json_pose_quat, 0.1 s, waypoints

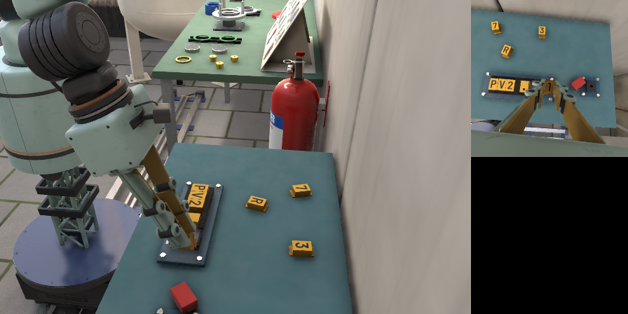R 600 -623 71, 39 -1 -92, -5 -100 -1, 22. Base. Camera 756 -1130 562, -10 83 -55, 99 12 0
{"arm": {"position": [0.600, -0.623, 0.071], "rotation": [0.001, 0.980, -0.028, 0.197], "gripper": 0.022}, "base": [0.000, 0.000, 0.000]}

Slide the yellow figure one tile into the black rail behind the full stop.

{"arm": {"position": [0.597, -0.634, 0.059], "rotation": [0.004, 0.980, -0.014, 0.197], "gripper": 0.012}}
